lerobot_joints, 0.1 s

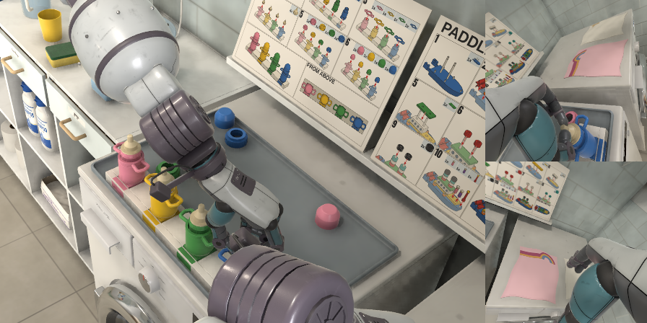R joints 104 65 -72 103 -113 72 -142, 770 -378 303, 1 0 -100, 100 0 1, 119, tips 21 -14 152, 30 130 154, 6 130 154. L joints 118 31 -112 103 -123 48 -117, 755 -19 125, 1 0 -100, -91 42 -1, 0, tips 24 -42 133, 27 -70 135, 9 -56 79. Torso joints 492. Camera 531 -653 912, 23 71 -66, 96 -26 6
{"right_j1.pos": 104.3, "right_j2.pos": 65.1, "right_j3.pos": -71.6, "right_j4.pos": 102.7, "right_j5.pos": -112.8, "right_j6.pos": 72.3, "right_j7.pos": -141.8, "right_grip.pos": 100, "right_thumb_x.pos": 21.3, "right_thumb_y.pos": -13.6, "right_thumb_z.pos": 151.9, "right_index_x.pos": 29.9, "right_index_y.pos": 129.6, "right_index_z.pos": 153.6, "right_middle_x.pos": 5.7, "right_middle_y.pos": 130.3, "right_middle_z.pos": 154.5, "left_j1.pos": 118.4, "left_j2.pos": 31.2, "left_j3.pos": -111.7, "left_j4.pos": 102.7, "left_j5.pos": -123.5, "left_j6.pos": 48.4, "left_j7.pos": -116.5, "left_grip.pos": 0, "left_thumb_x.pos": 23.8, "left_thumb_y.pos": -42.2, "left_thumb_z.pos": 133.1, "left_index_x.pos": 27.4, "left_index_y.pos": -70.1, "left_index_z.pos": 135.2, "left_middle_x.pos": 9.0, "left_middle_y.pos": -55.5, "left_middle_z.pos": 78.9, "t1.pos": 491.8}

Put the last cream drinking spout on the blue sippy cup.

{"right_j1.pos": 104.3, "right_j2.pos": 65.1, "right_j3.pos": -71.6, "right_j4.pos": 102.7, "right_j5.pos": -112.8, "right_j6.pos": 72.3, "right_j7.pos": -141.8, "right_grip.pos": 100, "right_thumb_x.pos": 21.2, "right_thumb_y.pos": -13.5, "right_thumb_z.pos": 151.9, "right_index_x.pos": 30.0, "right_index_y.pos": 129.5, "right_index_z.pos": 153.6, "right_middle_x.pos": 5.7, "right_middle_y.pos": 130.2, "right_middle_z.pos": 154.5, "left_j1.pos": 118.5, "left_j2.pos": 31.2, "left_j3.pos": -111.7, "left_j4.pos": 102.7, "left_j5.pos": -123.4, "left_j6.pos": 48.5, "left_j7.pos": -116.5, "left_grip.pos": 1, "left_thumb_x.pos": 23.9, "left_thumb_y.pos": -42.0, "left_thumb_z.pos": 132.8, "left_index_x.pos": 27.6, "left_index_y.pos": -70.5, "left_index_z.pos": 134.9, "left_middle_x.pos": 9.0, "left_middle_y.pos": -55.6, "left_middle_z.pos": 78.9, "t1.pos": 491.8}
